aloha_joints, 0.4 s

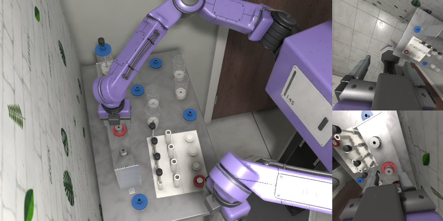R joints 116 37 44 77 -38 -82 -15, 591 -293 975, -2 -2 -100, 90 -43 -1, 54. L joints 147 26 46 93 -12 -97 72, 494 143 1184, 0 0 -100, 0 -100 0, 94. Torso joints 793. Base. Camera 719 317 2020, -24 -48 -85, -90 44 0
[2.563, 0.457, 0.801, 1.627, -0.202, -1.695, 1.259, 1.00, 2.023, 0.639, 0.760, 1.337, -0.658, -1.431, -0.264, 0.57, 0.793, 0.000, 0.000, 0.000]

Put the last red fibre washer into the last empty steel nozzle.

[2.564, 0.458, 0.801, 1.629, -0.203, -1.694, 1.259, 1.00, 2.143, 0.634, 0.723, 1.651, -0.729, -1.329, -0.042, 0.57, 0.793, 0.000, 0.000, 0.000]
